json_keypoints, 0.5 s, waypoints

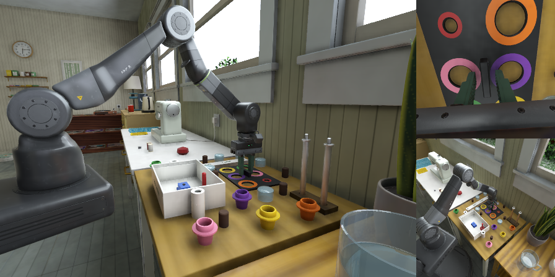R 636 -185 22, 0 0 -100, -94 35 0, 30. Base. Camera 13 -668 298, 65 73 -19, 74 -67 -1
{"arm": {"points": [636.4, -184.8, 141.5, 659.2, -193.4, 21.4, 612.6, -176.1, 21.6]}, "base": [0.0, 0.0, 0.000]}

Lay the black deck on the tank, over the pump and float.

{"arm": {"points": [636.2, -185.1, 143.8, 645.1, -188.5, 23.7, 626.4, -181.6, 23.8]}, "base": [-0.1, 0.2, 0.000]}
